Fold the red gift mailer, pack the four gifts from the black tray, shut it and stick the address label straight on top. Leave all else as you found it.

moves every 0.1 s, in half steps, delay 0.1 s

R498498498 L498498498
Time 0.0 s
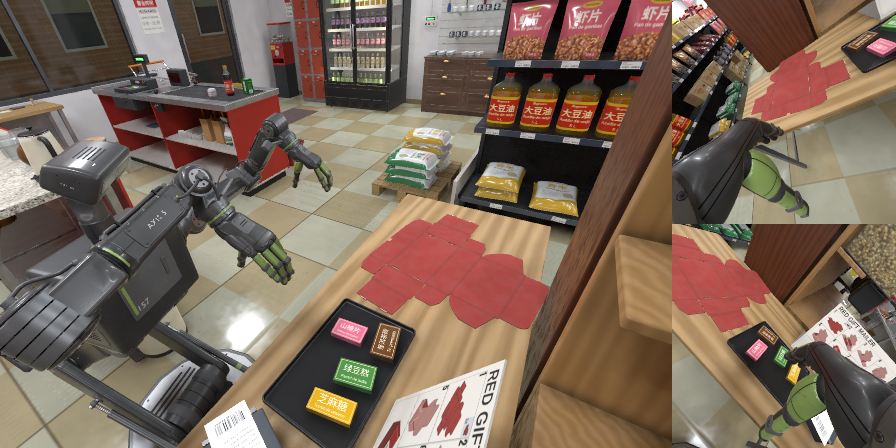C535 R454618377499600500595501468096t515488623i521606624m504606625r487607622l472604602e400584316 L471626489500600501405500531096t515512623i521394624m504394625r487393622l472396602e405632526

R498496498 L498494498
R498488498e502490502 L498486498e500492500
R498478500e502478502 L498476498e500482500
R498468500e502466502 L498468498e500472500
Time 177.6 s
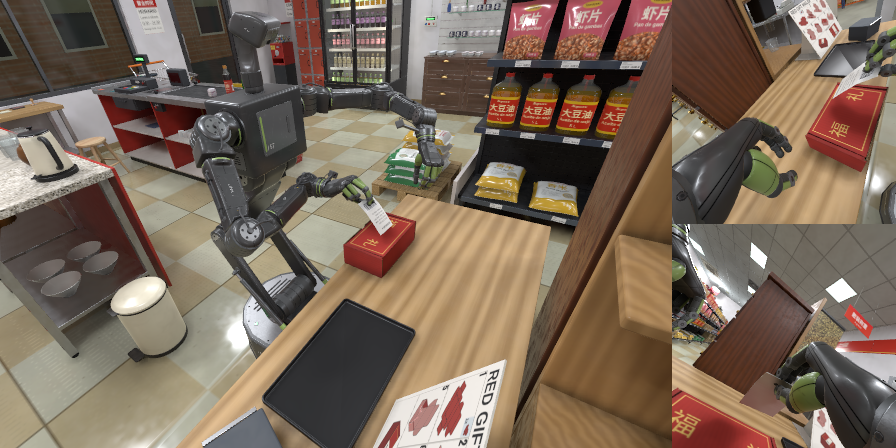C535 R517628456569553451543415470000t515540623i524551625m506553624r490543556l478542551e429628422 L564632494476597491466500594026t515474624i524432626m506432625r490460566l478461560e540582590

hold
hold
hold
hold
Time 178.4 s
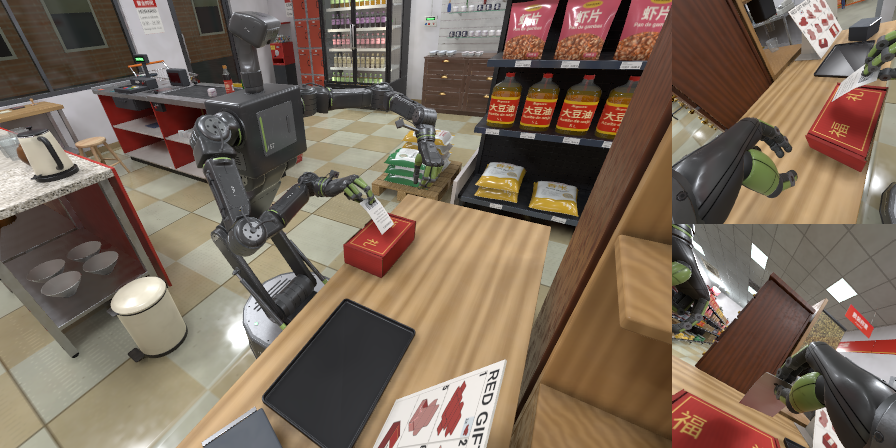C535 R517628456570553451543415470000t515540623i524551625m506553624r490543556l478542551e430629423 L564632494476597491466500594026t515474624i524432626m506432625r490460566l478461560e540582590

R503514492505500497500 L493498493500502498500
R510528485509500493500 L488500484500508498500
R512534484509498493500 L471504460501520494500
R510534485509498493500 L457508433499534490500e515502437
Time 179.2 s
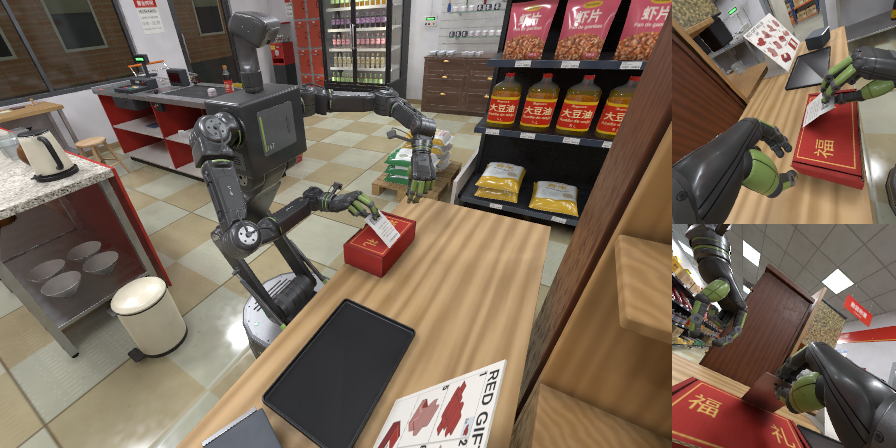C535 R519640453573552455538415464000t515540623i524551625m506553624r490543556l478542551e426632424 L553635474483599497501503600026t515474624i524432626m506432625r490460566l478461560e543584573

R480532513497500494500 L450510424498540488500
R486534510497500495500t499505498 L450512426498538488500
R491526505496500497500 L447520430498538488500
R495516503498500498500 L446532438498540488500e479516418
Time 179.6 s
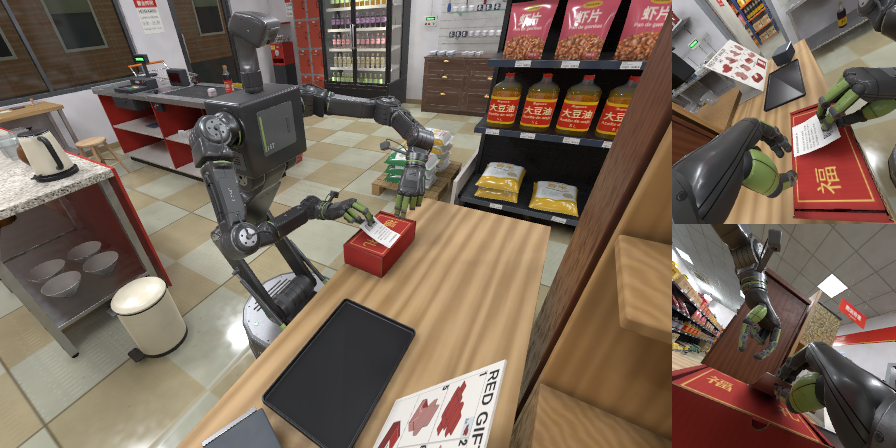C535 R516647455575547454535412467000t515540623i524551625m506553624r490543556l478542551e424635426 L542639457491600500531503595026t515474624i524432626m506432625r490460566l478461560e542587554

R498506502 L452550453497540490500e475524430
L462560466497536490500e474534444
L476548485497522494500e482528467
L490530497498508498500
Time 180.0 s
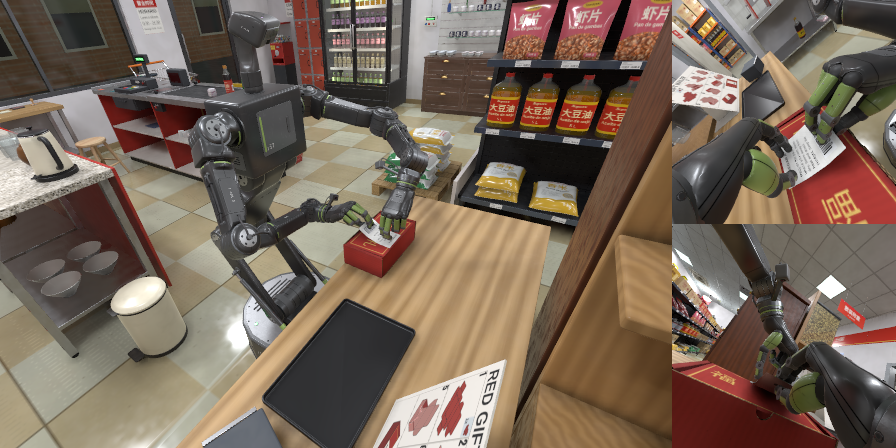C535 R516649455575547454534412467000t515540623i524551625m506553624r490543556l478542551e423635427 L533651447499600500556500583026t515474624i524432626m506432625r490460566l478461560e537593539

L500520502
L499524504
hold
hold
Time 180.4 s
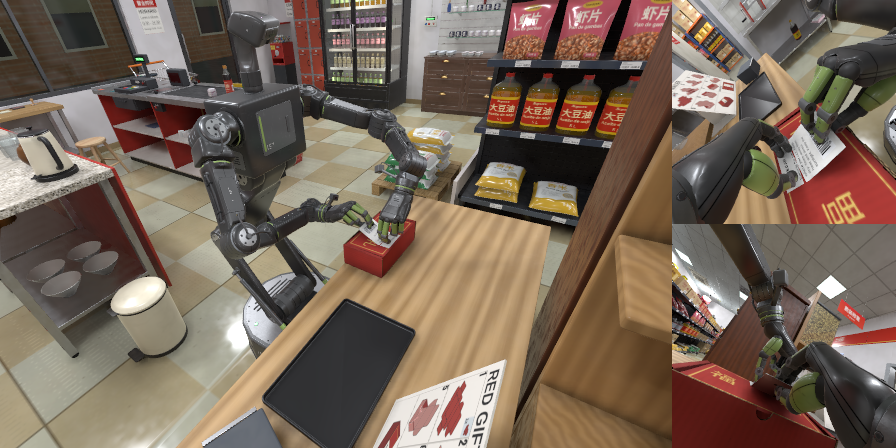C535 R516649456575547454534412467000t515540623i524551625m506553623r490543556l478542551e423635427 L533652447500600499558501582027t515474624i524432626m506433625r490460566l478461560e535594537

Rt500503499i499498499m500498499
Rt500499500i500499500m500499500 Lt499499500
Rt500498500i500502500m500502500 Lt499498500
Rt500496500i500505500m500505500 Li499501499
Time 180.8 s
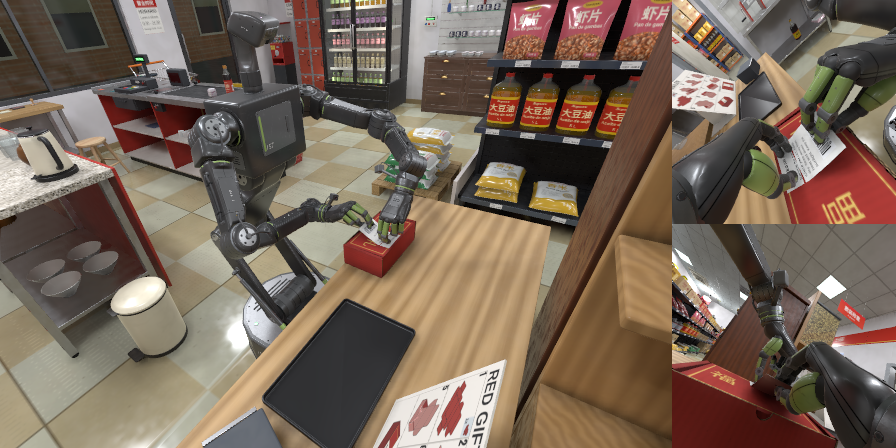C535 R516649456575547454534412467000t514539623i524551625m506552624r490543556l478542551e424635427 L533652447500600500558500582027t515475624i524433626m506433625r490460566l478461560e535594536

Rt500491501i501513501m500510501r500499502l500499501
Rt501489501i500512501m500510502r500496504l501498505
Rt501489500r500499505l500499503 Li500499500
Rt502491500m500504501r500499503l501498505 Lt500494499i500501500m500502500r500500499l501500499
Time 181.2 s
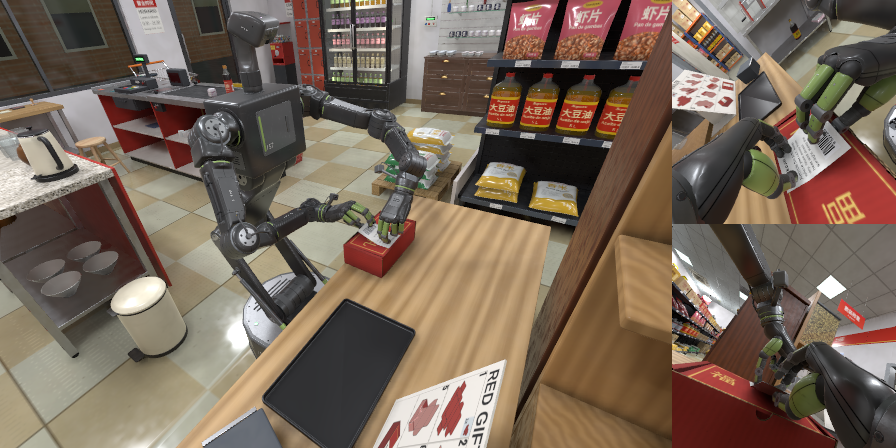C535 R516649456575547454534412467019t514529624i524563625m506563625r490541559l478541554e424635427 L533652447500600500558500582027t515475624i523434625m506433625r490460566l478461560e535594536

R500498500i500501500r499501504l500499504 Lt500489498i500504500m500504499r500500497l501500497
Ri500501500r499500504 Lt501485496i500506499m500506498
Rt502499500 Lt500486497r500500497l501500497
Rt502500501r500500502l501500501 L495522503t500490498i500502499m500501499r500500497l501500498
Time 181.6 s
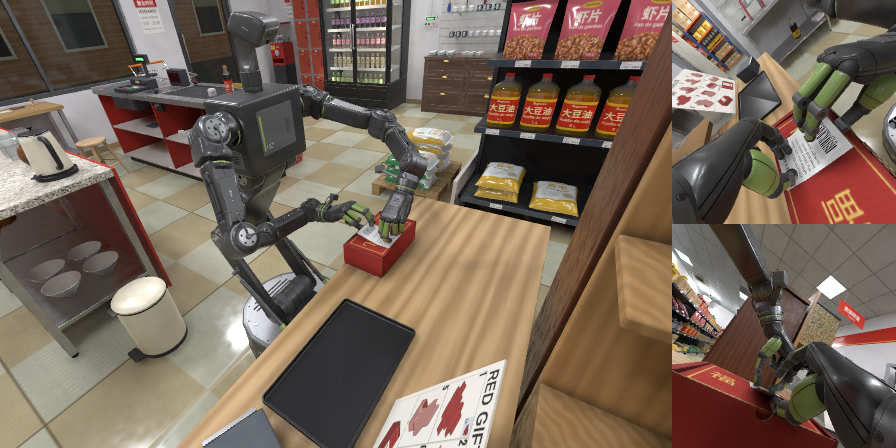C535 R516648456575546454534412467027t514523624i524565626m506565625r490541563l478539558e424635427 L534652447500600500557500582016t516469623i523437624m506438623r490460563l479461557e535594537

R500498500t502501501r500500502l501500501 Lt499500501i500498501m500498501l500500498
R500496500 Lt499504502i500496502m500497502r500500497l500500498
Rt502502500r500499501 Lt499506502m500497502r499499498l500499498
R500496500t501502500 Lt499507502i501495502m500496502l500499499
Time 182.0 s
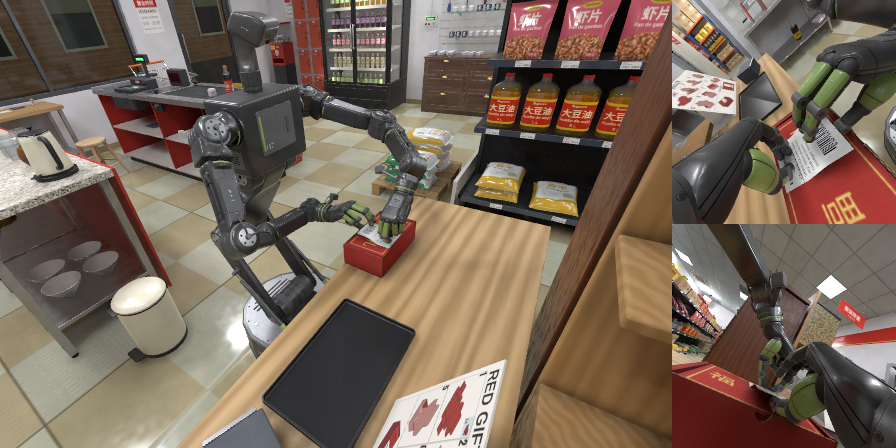C535 R516648455575547454534412467026t515524625i524565626m506565625r490541565l479539559e424635427 L533652447500600499558501582010t516463622i523439624m506438623r491460560l479461554e535595537

Rt501503500 Lt499508502r499499501l500499501
Lr500500502l500500502
R500498500t501502500 Lt499508502r500500503l500501502
Lm500495502l500501502
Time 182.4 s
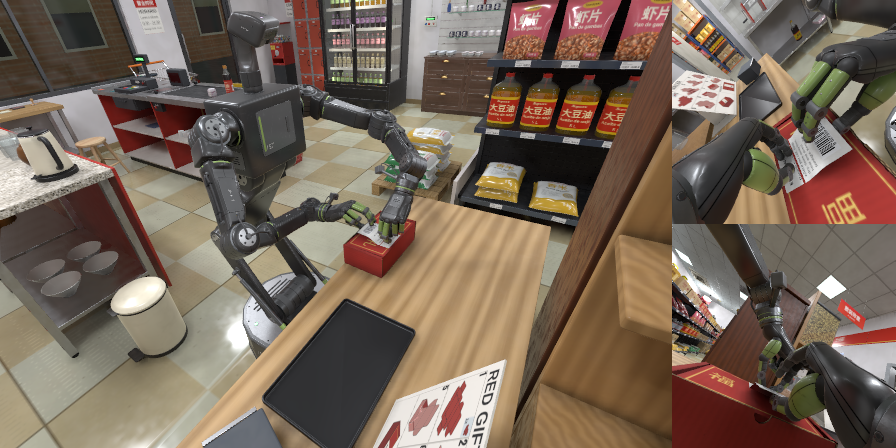C535 R516648455575547454534412467024t516526625i524565626m506565625r490540566l479539559e424635427 L533652447499600499557501582010t516464622i523440624m506438623r490459561l479460555e535595537

R498498502 Lt499509503i501494502r500500502l501500502
R493498505 Lr500500502
R491498507
R489498509t500501499 Lt499509502l500500501
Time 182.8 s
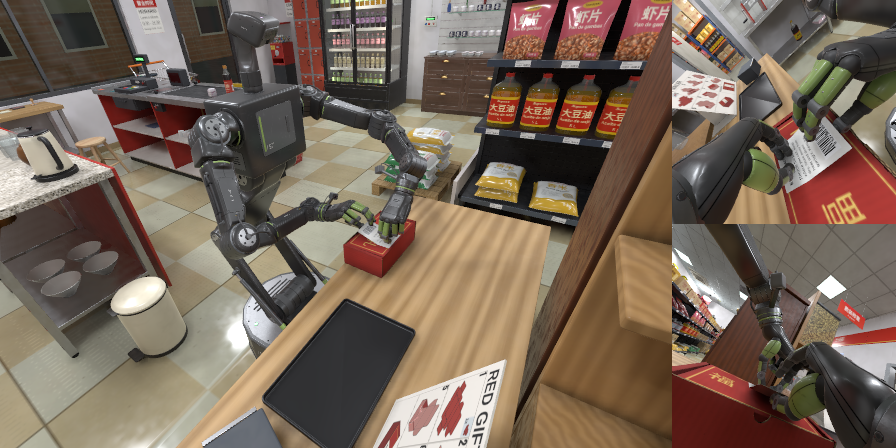C535 R515648456575547454534412467023t516527625i524565626m506565625r490540566l479539559e423635427 L533652447499600499557501582010t516463622i523439624m506437624r490459563l479460557e535595537

R486496510
R500498500t499501499 L498498500500500500500r500500501
hold
hold
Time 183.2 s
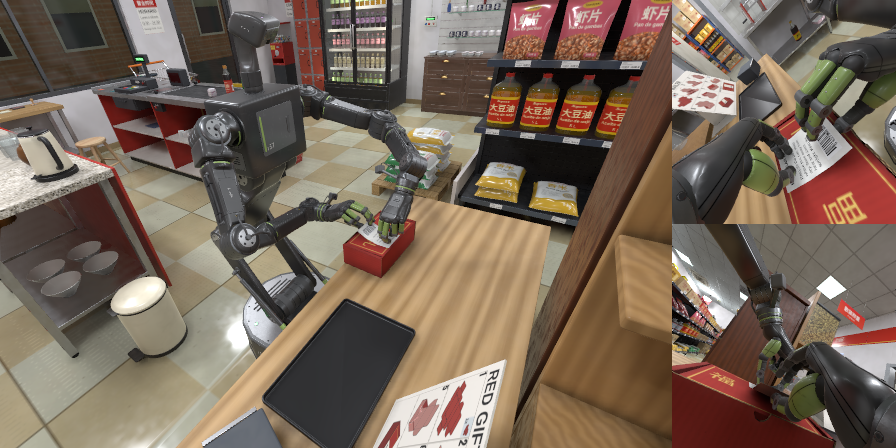C535 R515648456575546454534412467023t516527624i524565626m506565625r490540566l479539559e423636427 L533652446499600499558501582020t515470623i524435625m506434625r490459564l479460558e535595537

R498498502t499500500
L499502504
hold
R500498502 Li500499500
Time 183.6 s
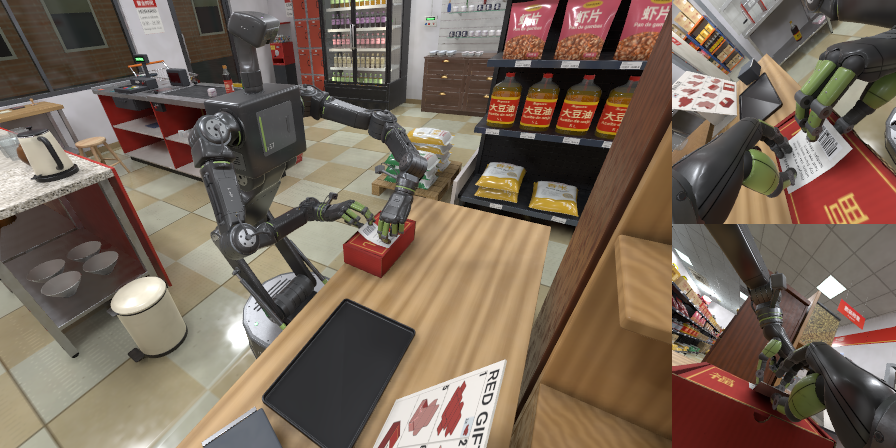C535 R515648456575547454534412467023t516527624i524565626m506565625r490540566l479539559e423635427 L533652446499600499558502582021t516470624i524434626m506434625r490459565l479460558e535595537

L499508504
Rt499499500 L499514504
hold
hold
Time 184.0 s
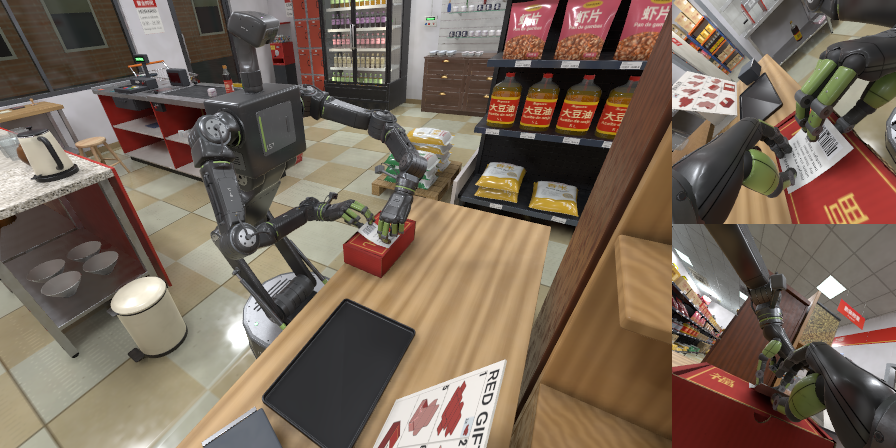C535 R515648456575547454534412467023t515527624i524565626m506565625r490540566l479539559e423635427 L533652446499600498558502582022t515471623i524434625m506434625r490459565l479460558e535595537

hold
R498498502
R494498503 L499514504
R491498507
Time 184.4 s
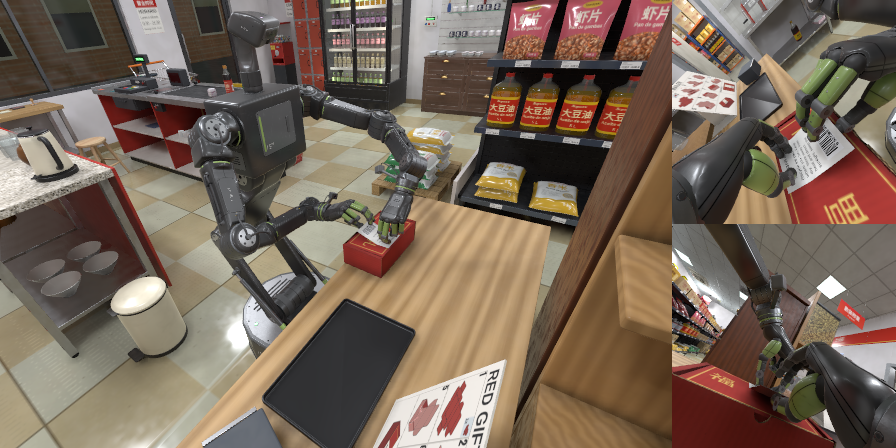C535 R515648456575547454534412467024t515526624i524565626m506565625r490540566l479539559e423636427 L533652446499600498558502582022t516471623i524434625m506434625r490459565l479460558e535595537

R487498508
R484496510t500501500
R484496512500500500500
R484494514
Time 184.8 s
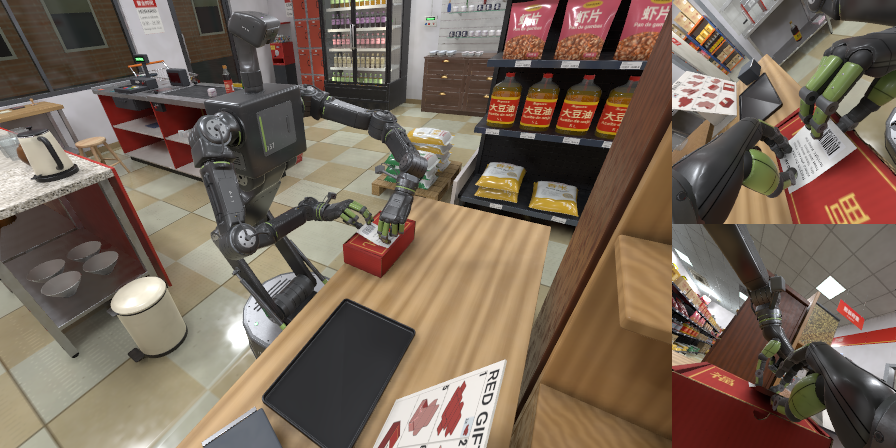C535 R514648457575546453534412467024t515526625i524565626m506565625r490540566l479539559e422636428 L533652446499600499558502582022t517471623i524434625m506434625r490459565l479460558e535595537

R484494514
R484496514t500502500
R484498510
R486498510 L501514504
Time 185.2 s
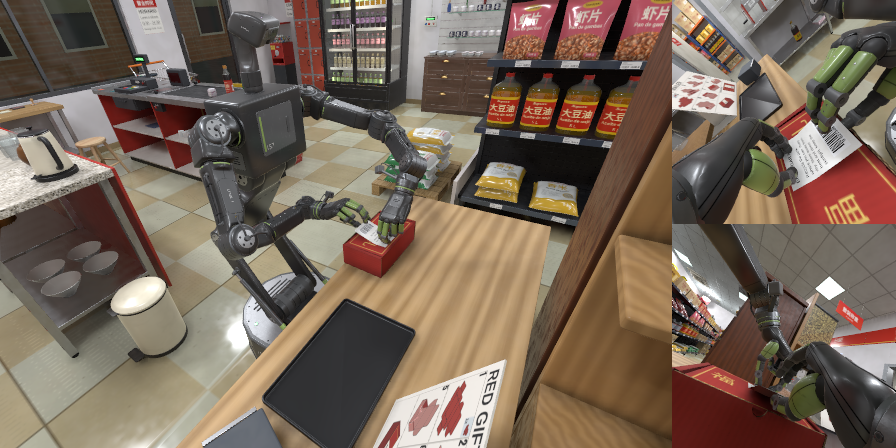C535 R511647459575546453534412467023t515527625i524565626m506565625r490540566l479539559e421637428 L533652446499600498558502582021t517470623i524434625m506434625r490459565l479460558e535595537

R489498507t500501500
R491498507
R491498507
R491498507
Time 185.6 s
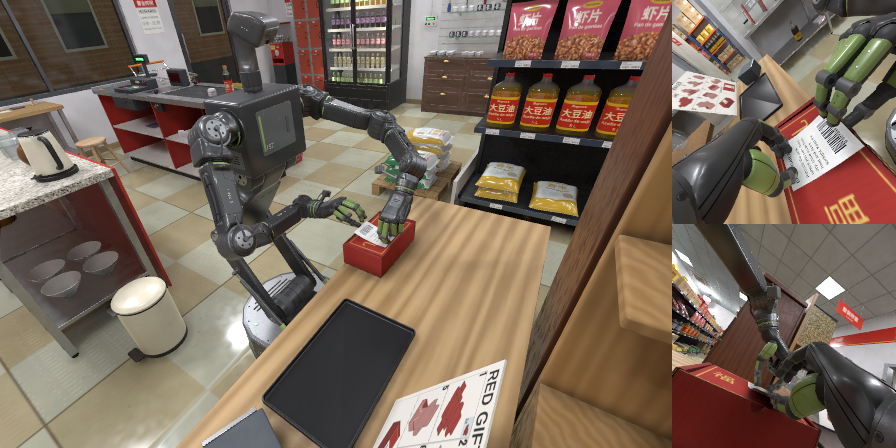C535 R509647461575546454534412467022t515528625i524565626m506565625r490540566l479539559e420637429 L533652446499600498558502582021t517470623i524434625m506434625r490459565l479460558e535595536

R491498507
R491498507e502498498
R491498507
R493498505
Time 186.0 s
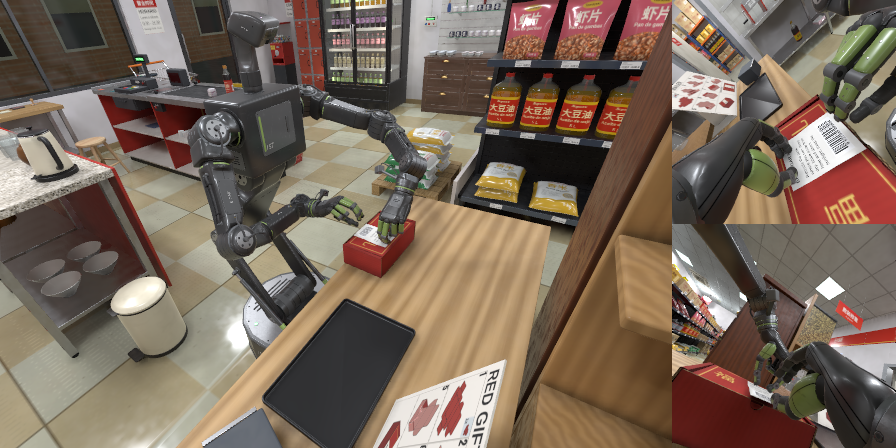C535 R507647462575546454534412467022t515528625i524565626m506565625r490540566l479539559e420638429 L533652446499600498558502582021t517470623i524434625m506434625r490459565l479460558e535595536

hold
R498498502
hold
hold
hold
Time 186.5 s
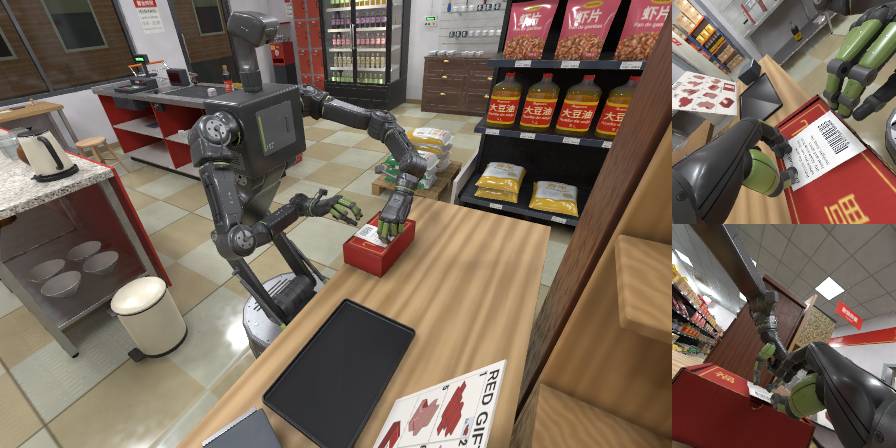C535 R506647463575546454534412467022t515528625i524565626m506565625r490540566l479539559e420638429 L533652446499600498558502582021t517470623i524434625m506434625r490459565l479460558e535595536

hold
hold
R500500500
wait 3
R474488486 L501496504
R448478468 L495480509
R444472450505494507500 L464480529l500501501
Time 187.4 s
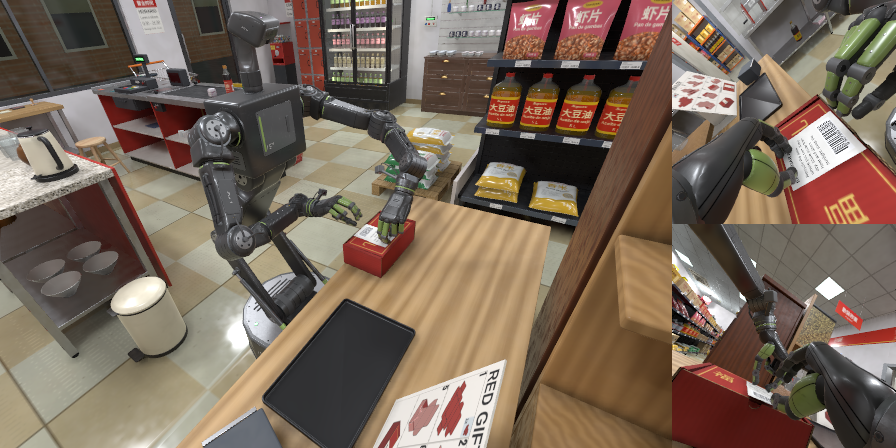C535 R504646461575547454534412467022t515528625i524565626m506565625r490540566l479539559e418637428 L533652446499600499558501582022t516471624i524434625m506433625r490459565l479460558e535595536

R456468439512486514500e436434422 L435490549t500502501i500499500r500501501l500500501e523492556
R467468431516484518500e435412416 L448510539l500500501e513500538
R478476424515482520500e430400424 L482524516t500501500
R493486418517480523500 L500520502r500500501
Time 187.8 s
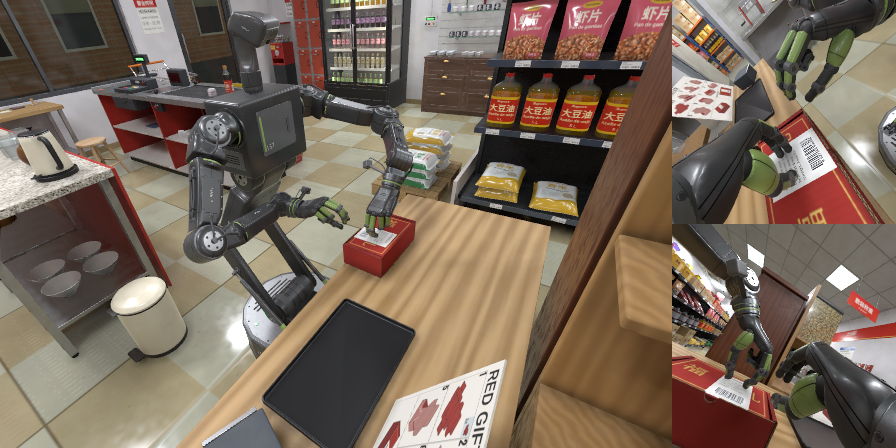C535 R494640448574557464545418464022t515528625i524565626m506565625r490540566l479539559e404624413 L524651453500600499558501582026t515473625i524433625m506433625r490460565l478461559e539593545

R501490417519480523500 L502506500
R506492416519480523500 L500490502
R506494416517480523500 L495474505m500499500
R503494418517480523500 L473478522
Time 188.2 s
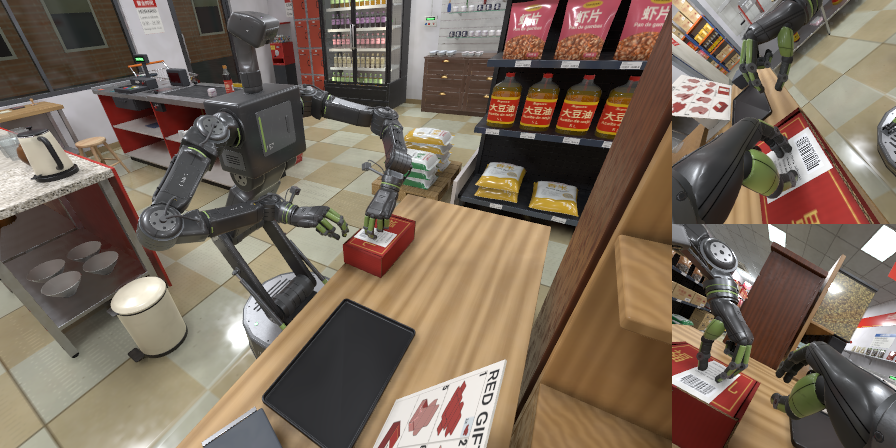C535 R494639430566573484564433461022t515528625i524565626m506565625r490540566l479539559e388601402 L523652453500600499557501582026t516474624i524433625m506433625r490460566l478461559e538594545

R502494426517482523500 L450496539
R503492450512488516500 L461516531
R502492474507492507500 L486528512
R501498490 L500522502e497508494
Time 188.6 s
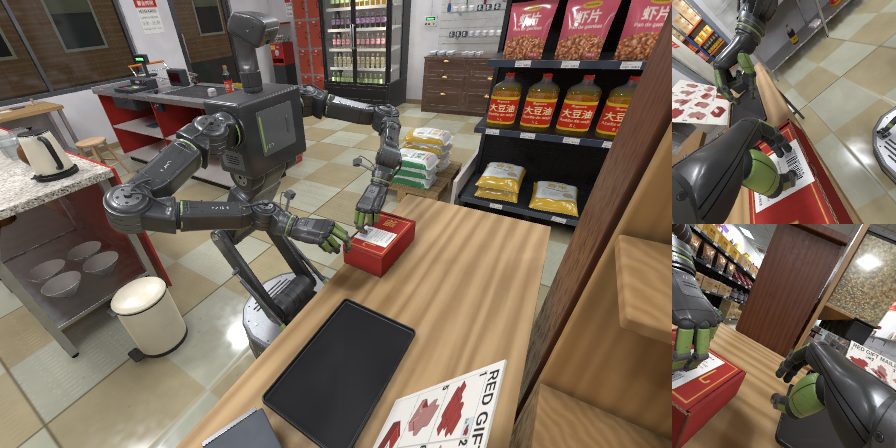C535 R494638415556583501577449463022t515528625i524565626m506565625r490540566l479539559e379588400 L516651458500600499557501582026t515474624i524433625m506432625r490460566l478461559e540593550

hold
hold
Lt498499500
hold
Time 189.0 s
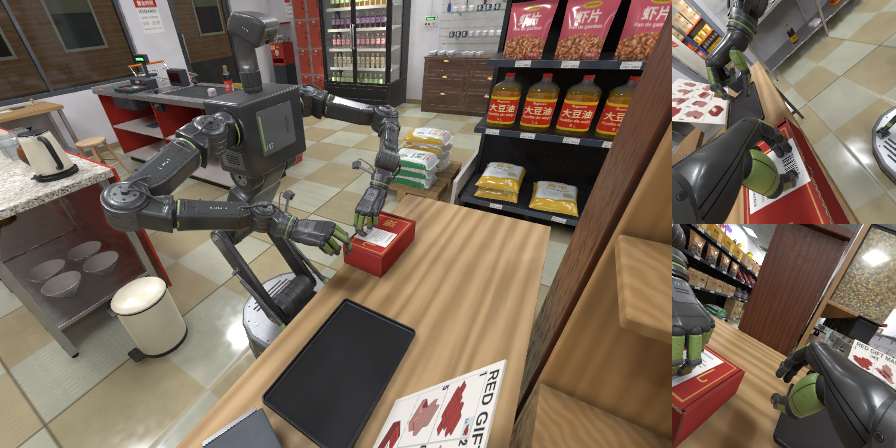C535 R494638413555584503578450463022t515528625i524565626m506565625r490540566l479539559e379587400 L516653458500600499557501582027t516474624i524433625m506433625r490460566l478461559e540594550

hold
hold
R501498504 Lt497499501
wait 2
L501510504t497498500
hold
R494494499t500489500i500511500m500511500 L507490511t496511499i500489500m500489500
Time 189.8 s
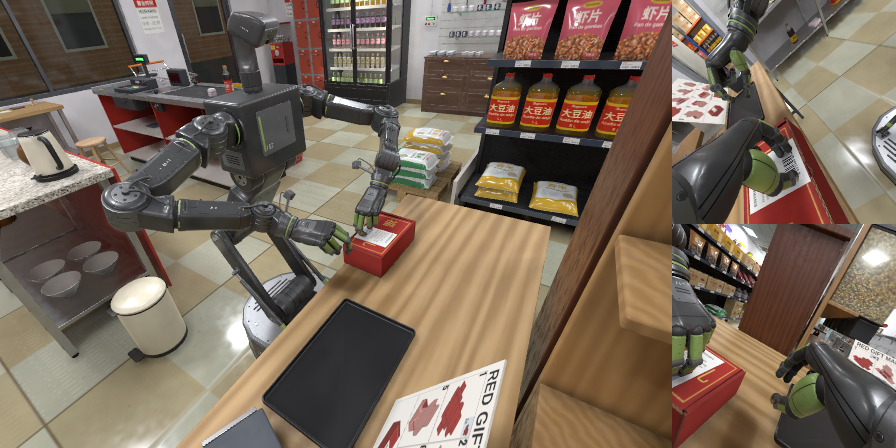C535 R494638413555584503578450463022t515528625i524565626m506565625r490540566l479539559e379588400 L516652458500600499557501582027t516474625i524433625m506432625r490460566l478461559e540594550

R485490494t500484500i500517500m500517500 L519456525t496517499i500486500m500486500
R479486493 L535436541498496502500t499516499i500488500
R475486494 L550450560499488506500t502507500
R477486495i500502500 L561468571501482508500e508484574
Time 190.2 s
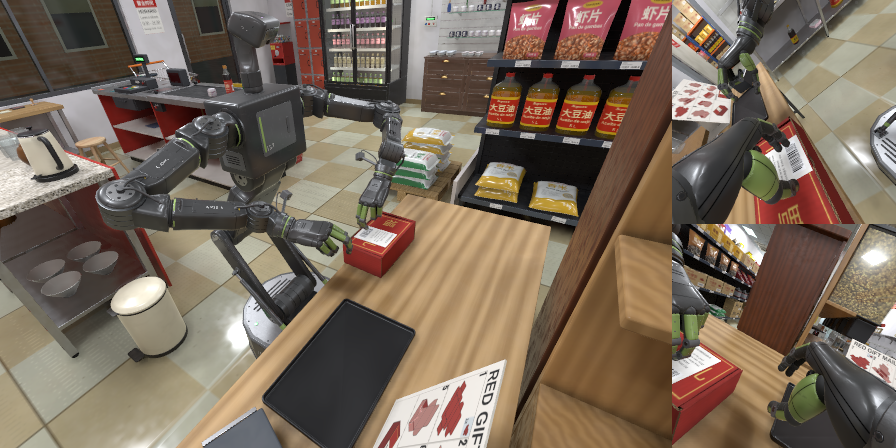C535 R492637412555584503578450463050t515515625i524580626m506580626r490540566l479539559e376586401 L520645463499600499556501583053t512488624i524420626m506420625r490460566l478461559e541590556

R479486491 L566476574503480508500t502499500e504486575
R477486489 L567480572503480510500e500486573
R477488489 L565482572503480510500
R483490494 L567480572503478508500
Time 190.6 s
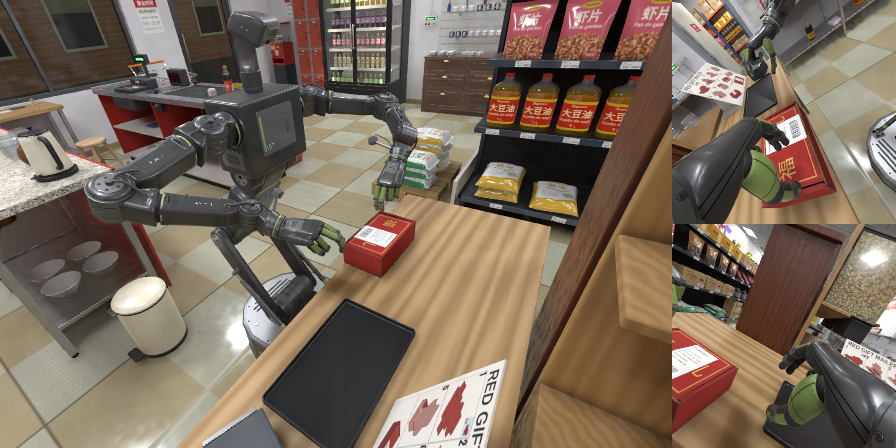C535 R487634409555584503578450463055t515512625i524582626m506582626r490540566l479539559e370582403 L534639479493600499544504590055t515488624i524419626m506418625r490460566l478461559e542587573

R490494499 L566480574503480508500
L556484562501484506500
L539490542501488504500
L519494523502494502500
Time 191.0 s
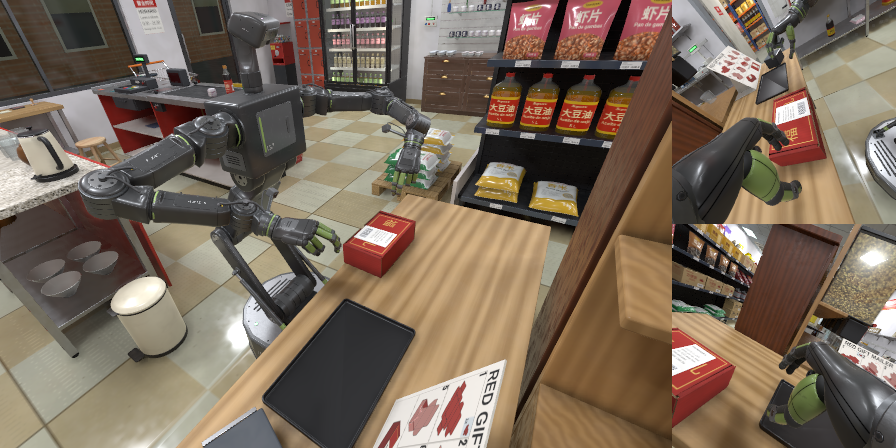C535 R484633408555584503578450463055t515512625i524582626m506582626r490540566l479539559e368581404 L548635494487599499529505595055t515488624i524419626m506418625r490460566l478461559e540586587

L507496509
hold
L498498500500500500500
hold
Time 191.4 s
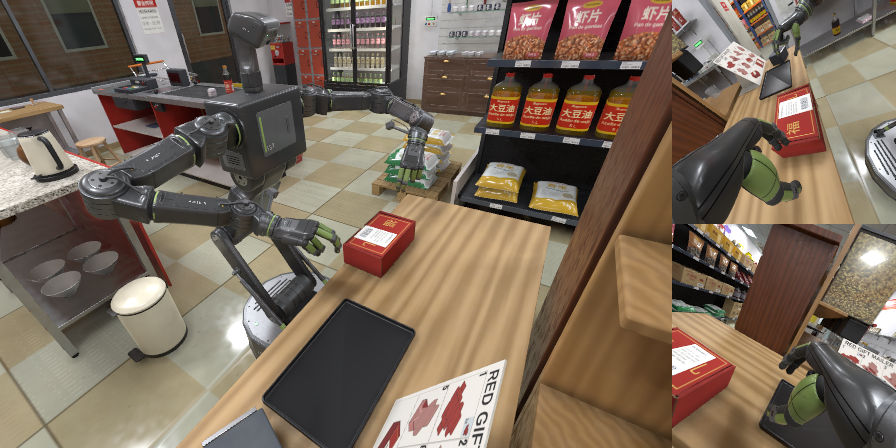C535 R484633408555584503578450463055t515512625i524582626m506582626r490540566l479539559e368581404 L550635497486599499527505596055t515488624i524419626m506418625r490460566l478461559e539586589

hold
hold
hold
hold
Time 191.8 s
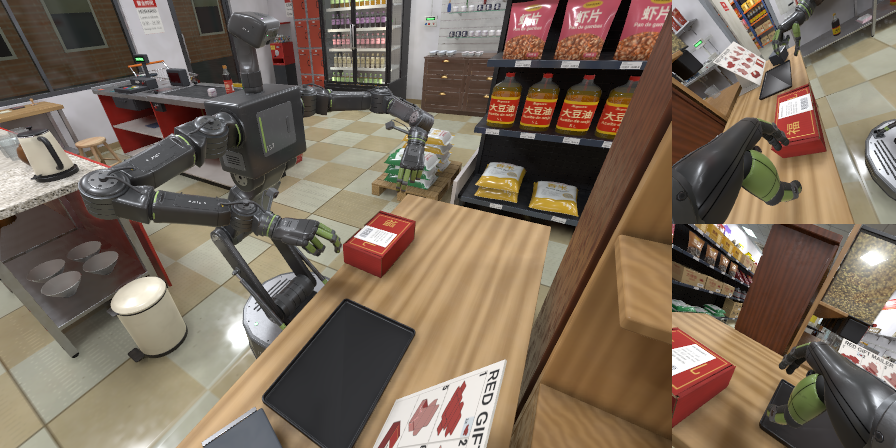C535 R484633408555584503578450463055t515512625i524582626m506582626r490540566l479539559e368581404 L550635497485599499527505596055t515488624i524419626m506418625r490460566l478461559e539586589

hold
hold
hold
hold
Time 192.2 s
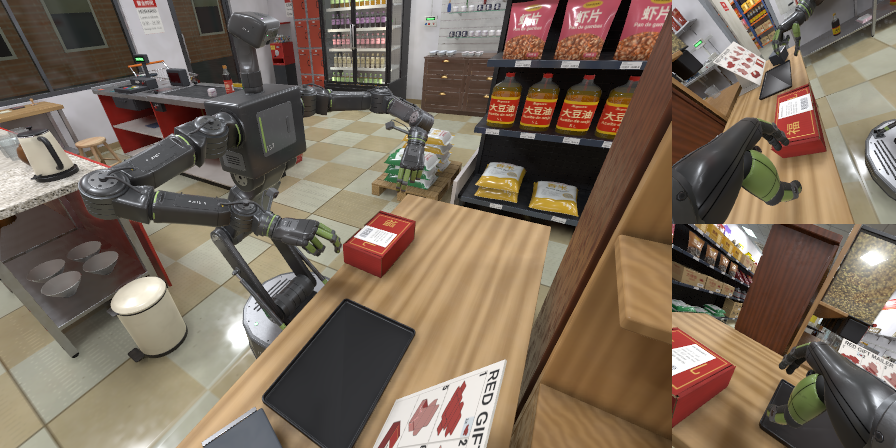C535 R484633408555584503578450463055t515512625i524582626m506582626r490540566l479539559e368581404 L550635497485599499527505596055t515488624i524419626m506418625r490460566l478461559e539586589

done
